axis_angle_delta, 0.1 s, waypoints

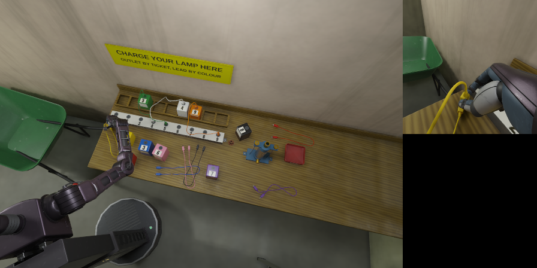R 543 -323 96, 9 52 -85, 99 -8 6, 2, tips 14 29 104, 13 49 105, 5 38 52, -8 36 47, -18 35 43. Base. Camera -254 -595 1387, 34 -16 -93, -46 -89 -1

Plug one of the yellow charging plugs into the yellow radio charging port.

position: 0.1 0.0 1.7; rotation: -0.35 0.94 0.02 0.8; gripper: 0.0; thumb: 0.1 2.1 -0.9; index: 0.4 -2.1 -1.0; middle: 0.0 0.0 0.1; ring: 0.0 0.0 0.0; little: 0.1 -0.1 0.1
base: 0.0 0.0 0.0
